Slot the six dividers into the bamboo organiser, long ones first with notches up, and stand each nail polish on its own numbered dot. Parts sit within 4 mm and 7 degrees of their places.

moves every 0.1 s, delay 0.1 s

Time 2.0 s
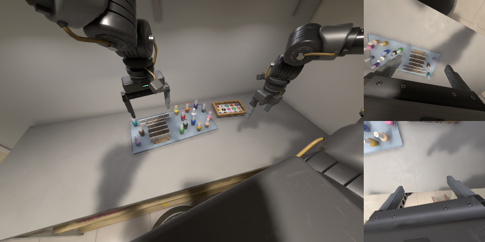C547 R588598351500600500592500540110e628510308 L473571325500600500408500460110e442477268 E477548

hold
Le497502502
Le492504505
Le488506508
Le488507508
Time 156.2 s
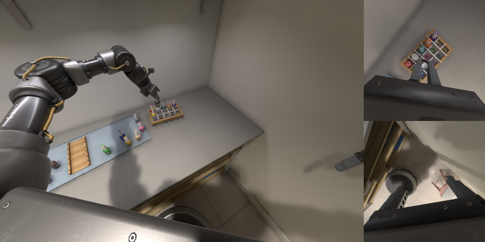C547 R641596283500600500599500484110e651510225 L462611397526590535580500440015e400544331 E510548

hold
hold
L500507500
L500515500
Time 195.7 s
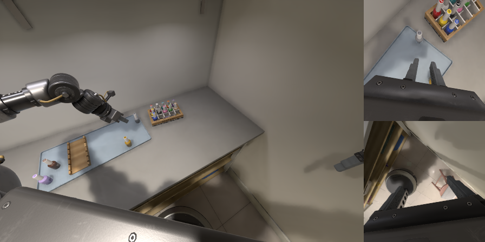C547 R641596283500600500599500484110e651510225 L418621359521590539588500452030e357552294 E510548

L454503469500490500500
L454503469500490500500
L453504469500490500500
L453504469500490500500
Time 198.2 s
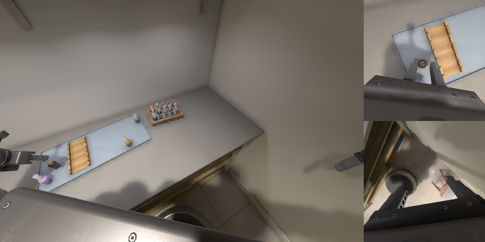C547 R641596283500600500599500484110e651509225 L342627308498590544600500504030e345544220 E510548

L500517500
L500514500
L500508500
hold
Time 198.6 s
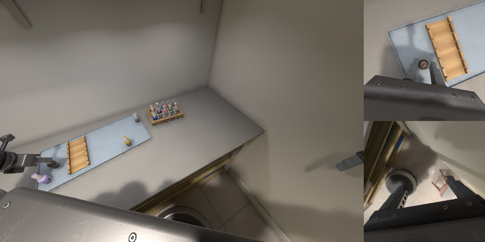C547 R641595283500600500599500484110e651509225 L342633308498590544600500504030e345546221 E510548

hold
hold
L500500500500500500470
hold
hold
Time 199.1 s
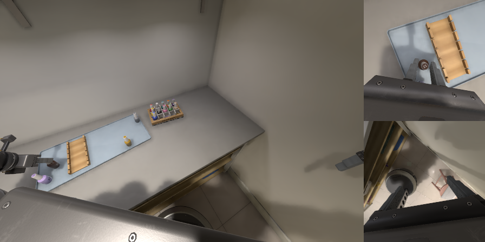C547 R641595283500600500599500484110e651509225 L342634308498590544600500504028e345546221 E510548

hold
hold
hold
L500495500
L500487500
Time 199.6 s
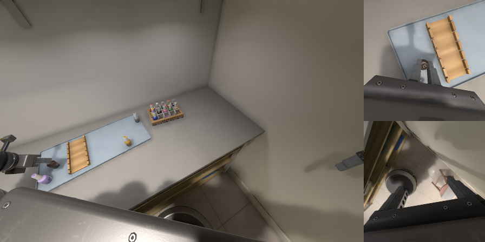C547 R641595283500600500599500484110e651509225 L342634308498590544600500504016e345546221 E510548

L501473501
L503459501e502490493
L511454507500501500500e501490500
L524456515500504499500e498492509
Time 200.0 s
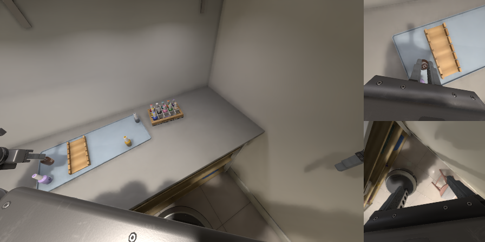C547 R641596283500600500599500484110e651510225 L342622309498590544600500504016e345544219 E510548

L536468523499506499500
L543479529500507500500
L547491531500508500500
L549495532500509500500
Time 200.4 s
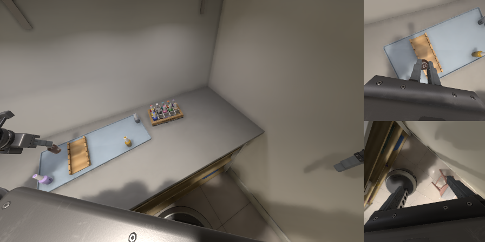C547 R641596283500600500599500484110e651510225 L357610318502590544600500496016e344542227 E510548

L549497531500510500500
L549498531500510500500
L549498531500509499500
L550498532500509499500
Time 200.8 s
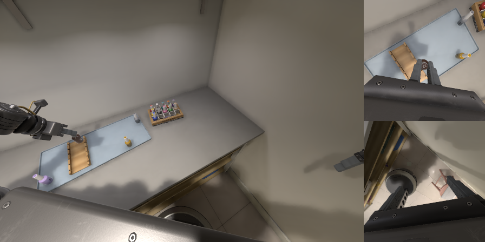C547 R641596283500600500599500484110e651510225 L377609332508590543598500482016e342544247 E510548

L549498532500510500500
L549498531500510500500
L548498531500510500500
L549497531501510500500e521507556
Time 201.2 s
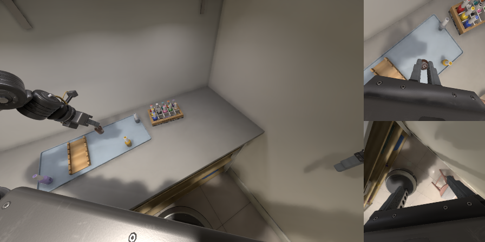C547 R641596283500600500599500484110e651510225 L398608345514590541595500468016e346549270 E510548

L549498531501510500500e524505552
L549498531500510500500e527498551
Re500500499 L548498531500509500500e529491547
L549497531501509500500e532487543
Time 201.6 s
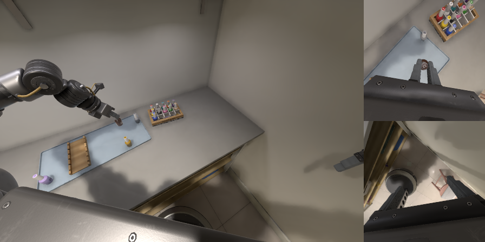C547 R641596283500600500599500484110e651510225 L418608358520590539589500455016e356551292 E510548

L549497530501509500500e534488541
L549497530500510500500e535493539
L547498530500509500500e539495537
L548499531500509500500
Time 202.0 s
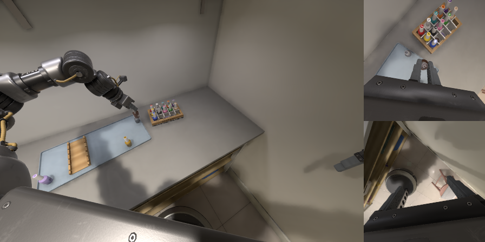C547 R641596283500600500599500484110e651509225 L436607369524590536583500445016e370546310 E510548

L548501531501509500500
L547503529501508499500
L540506525501506499500
L530508519500505500500
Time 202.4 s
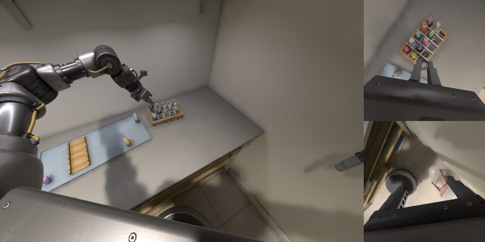C547 R641596283500600500599500484110e651509225 L458607383529590533575500434016e387545324 E510548

L519508512500503500500
L509505506500502500500
L503502502
L501501501
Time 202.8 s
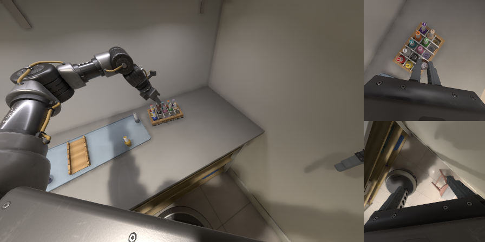C547 R641596283500600500599500484110e651509225 L465610388530590531572500431016e396547329 E510548

L500501500
L500501500
hold
hold
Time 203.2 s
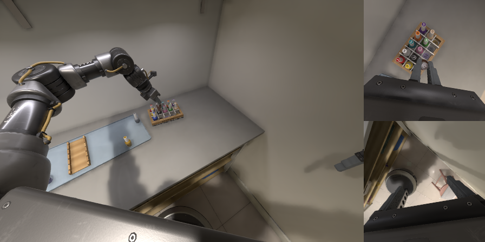C547 R641596283500600500599500484110e651509225 L466611388530590531572500431016e397547329 E510548

hold
L500507500
L500516500
L500527499
L500534499
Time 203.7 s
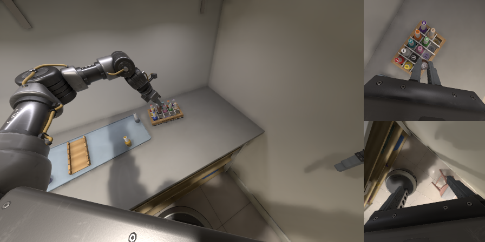C547 R641596283500600500599500484110e651509225 L466615388530590531572500430016e397549330 E510548

L500533500
L500529500
L500523500
L500519499
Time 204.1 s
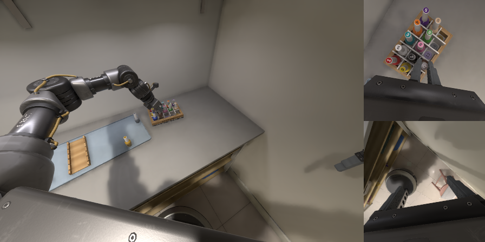C547 R641596283500600500599500484110e651509225 L466628388530590531572500431016e397556329 E510548

L500513500
L500507500
L500502500
hold
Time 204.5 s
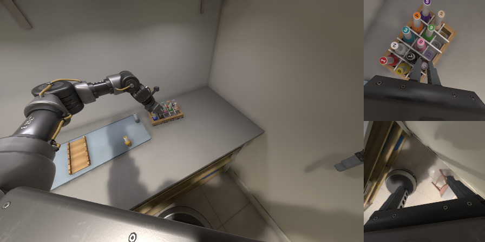C547 R641596283500600500599500484110e651509225 L466633388530590531572500431016e398560329 E510548

hold
L500501500500500500510
L500501500500500500508
hold
hold
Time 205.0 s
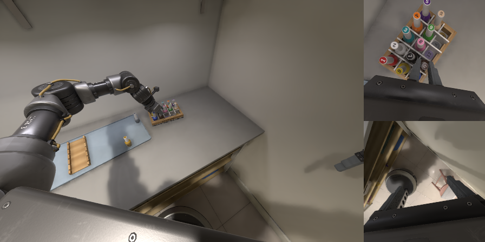C547 R641596283500600500599500484110e651509225 L466633388530590532572500431026e397560329 E510548

L500495500
L500487500
L496478497500499500500
L489470491500498500500
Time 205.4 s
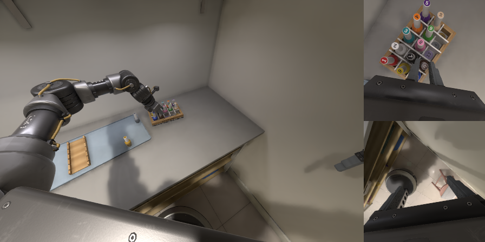C547 R641596283500600500599500484110e651509225 L466631388530590532572500431024e397559329 E510548

L478471483500496500507
L466480473500495500500
L458491467500493500500
L455497464499492500500e455495469
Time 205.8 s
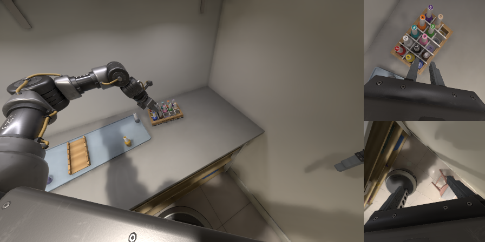C547 R641596283500600500599500484110e651509225 L457620382529590533575500434031e387554324 E510548

L455501464499492500500
L455503464499492500500
L455504464500491500500
L454504464500491500500
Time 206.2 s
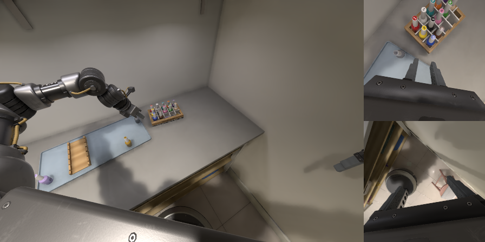C547 R641597283500600500599500484110e651510225 L439621367525590536583500444031e370553311 E510548

L455503464500491500500
L455503464499491500500
L456503464499491500500
L455503464499491500500
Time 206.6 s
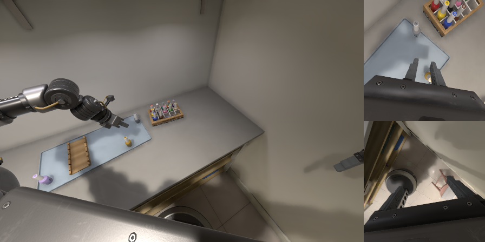C547 R641597283500600500599500484110e651510225 L420622352520590540589500455031e355553292 E510548

L455503464500491500500
L455503464500491500500
L455503464500491500500
L455503464500491500500e487491439
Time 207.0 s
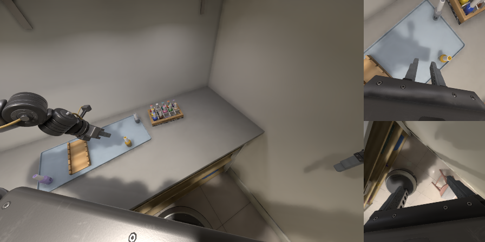C547 R641597283500600500599500484110e651510225 L401623336514590542595500467031e345550269 E510548

L455503464500491500500e491494439
L455503464499491500500
L455503465500491500500
L454503464500491500500
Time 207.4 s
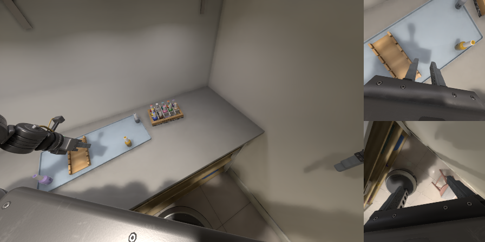C547 R641596283500600500599500484110e651509225 L382624321509590543598500480031e342547243 E510548

L454502464500491500500
L456503463500492500500e511495449
L455503463500492500500e513497453
L455503465500492500500e514498457
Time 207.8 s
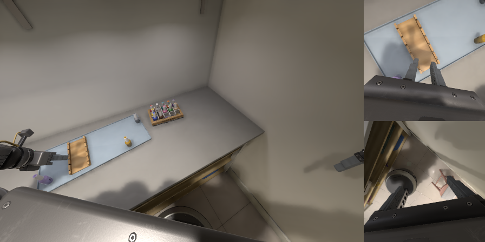C547 R641597283500600500599500484110e651510225 L364626306504590544600500493031e345543219 E510548

L460503469500493500500e513499466
L470502476500495501500
L481501485500497501500
L490501492499498500500
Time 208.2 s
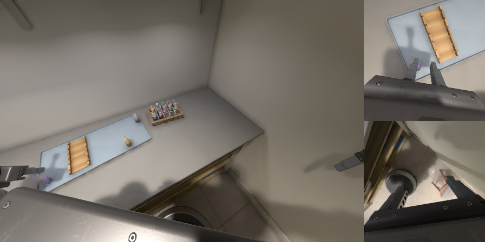C547 R641596283500600500599500484110e651509225 L348626293499590544600500502031e351542205 E510548

L495501497
hold
L500501500
hold
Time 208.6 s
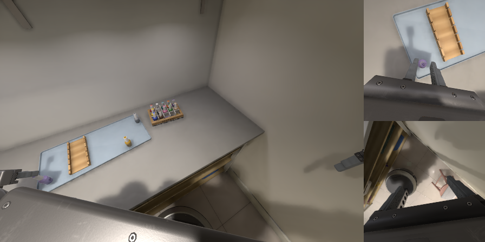C547 R641596283500600500599500484110e651509225 L345627291498590544600500504031e351542203 E510548

L500501500
hold
hold
hold
L500505501
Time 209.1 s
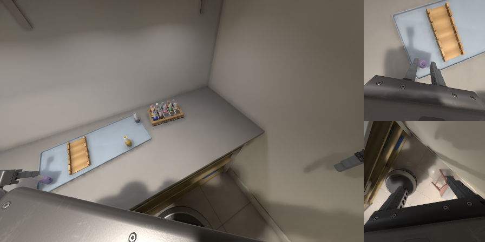C547 R641596283500600500599500484110e651509225 L345627291498590544600500504031e351542203 E510548

L500511501
L500516500
L499517500
L499513500
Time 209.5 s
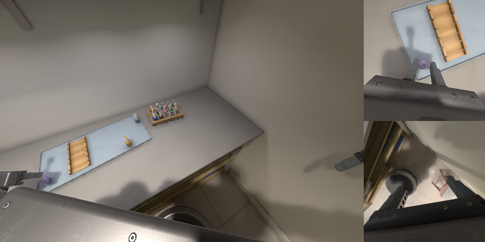C547 R641596283500600500599500484110e651509225 L345632291498590544600500504031e351544204 E510548

L500508500
hold
L500501500
hold
L500500500500500500469
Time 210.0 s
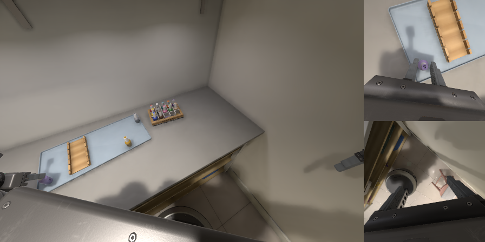C547 R641596283500600500599500484110e651509225 L344635291498590544600500504031e350546205 E510548

hold
hold
hold
hold
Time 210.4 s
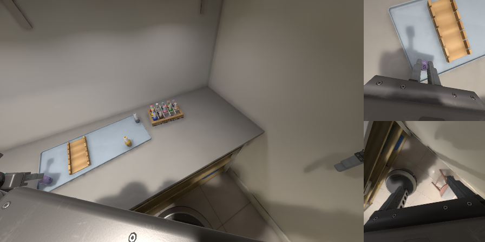C547 R641596283500600500599500484110e651509225 L344635291498590544600500504016e350546205 E510548

hold
L500496500
L500488500e502498495
L501474500
L502460501
L509454507500502500500
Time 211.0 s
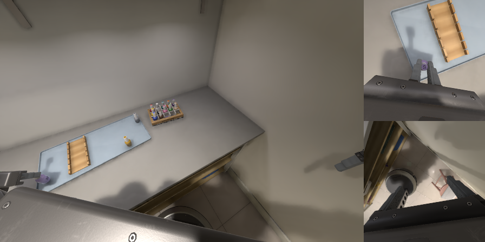C547 R641596283500600500599500484110e651509225 L345629291498590544600500504015e351543204 E510548

L521457516500506500500
L532467525500509500500
L538480530500511500500e489497528
L543489534500513500500
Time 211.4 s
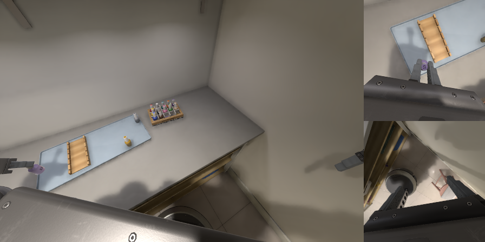C547 R641596283500600500599500484110e651509225 L352612297501590544600500497015e350534207 E510548

L544495534500513499500
L545498534500514499500
L545498535501514500500
L545498535501514500500
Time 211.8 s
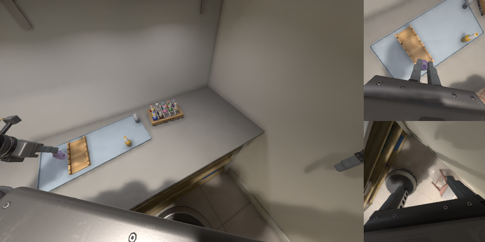C547 R641596283500600500599500484110e651509225 L370609311510590542598500478015e345536224 E510548

L545498534500514500500
L545498534500515500500
L545498534500515500500
L544498534500515500500
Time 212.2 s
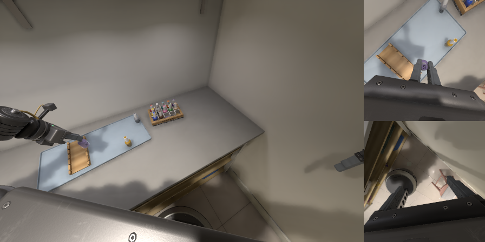C547 R641596283500600500599500484110e651509225 L389609325518590540591500458015e342542248 E510548

L545498534500515500500
L545498534500515500500
L544498534500514500500e519514556
L544498534501514500500
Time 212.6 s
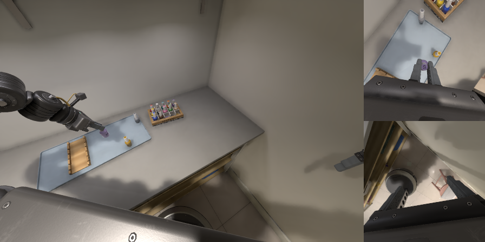C547 R641596283500600500599500484110e651509225 L407608340526590535580500440015e347550273 E510548

L544497533501515500500
L545498533500515500500e529499550
L545498533500514500500e531489547
L544497534501514500500e532486543
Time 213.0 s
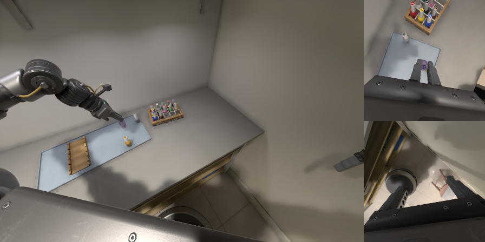C547 R641596283500600500599500484110e651509225 L426608354533590528565500424015e358553296 E510548

L544498533501514500500e535491541
L543498533500514500500e539489539
L543498533500514500500e543488537
L543498534501513500500
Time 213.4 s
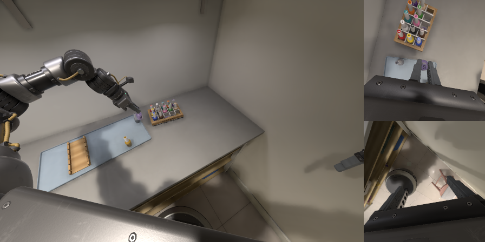C547 R641596283500600500599500484110e651509225 L444607368538590521548500412015e373548313 E510548

L544499533501513499500
L543502532500513500500
L542505531500512500500
L536507527501510500500
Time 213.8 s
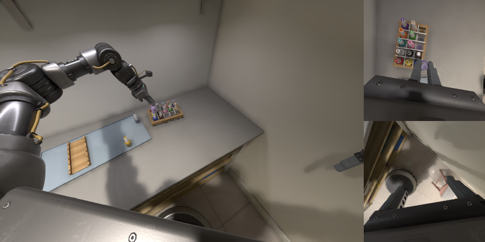C547 R641596283500600500599500484110e651509225 L462607382542590513530500405015e393545327 E510548

L526507520501507500500
L516506513501504500500
L508504507
hold
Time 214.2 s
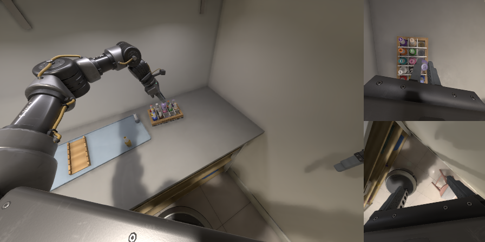C547 R641597283500600500599500484110e651509225 L474610391543590509519500402015e409545334 E510548

L500502500
L500502500
hold
L500500500499501500500
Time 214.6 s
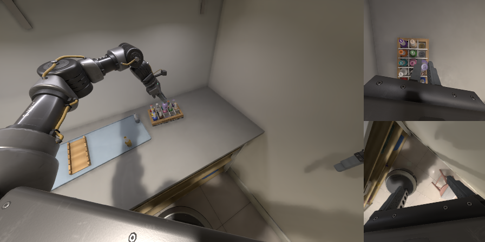C547 R641596283500600500599500484110e651509225 L475611392543590509519501402015e411545335 E510548

hold
L500500500500500500500
hold
hold
